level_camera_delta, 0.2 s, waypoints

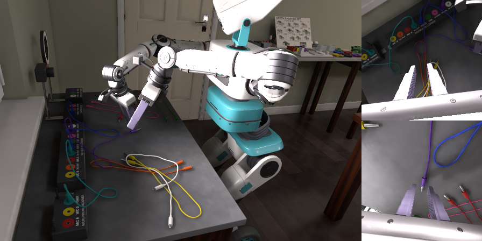R -161 591 1044, 25 94 24, -70 0 72, 30. L -118 449 794, -42 91 5, 12 1 99, 30. Base. Camera 1370, 4 47 88, 100 -9 0

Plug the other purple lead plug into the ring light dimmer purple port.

R499518504499500500500 L500499500500501500500 B500500500
